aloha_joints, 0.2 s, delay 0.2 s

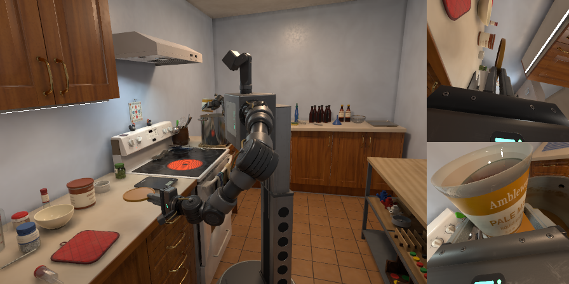R joints -23 62 108 63 -49 -49 -136, 111 -1041 1272, 33 -86 -39, -94 -30 -14, 106. L joints 62 71 -117 101 47 17 -18, 539 355 1075, 74 -67 -1, 0 0 100, 8. Torso joints 866. Base. Camera 425 1300 1495, -14 -96 -22, -99 16 -4
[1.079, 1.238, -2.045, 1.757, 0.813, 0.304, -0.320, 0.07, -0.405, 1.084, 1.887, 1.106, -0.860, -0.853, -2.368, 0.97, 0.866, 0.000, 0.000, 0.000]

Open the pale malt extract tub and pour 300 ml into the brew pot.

[1.074, 1.238, -2.044, 1.749, 0.821, 0.312, -0.313, 0.00, -0.295, 1.097, 1.921, 1.102, -0.948, -0.863, -2.228, 0.88, 0.866, 0.000, 0.000, 0.000]
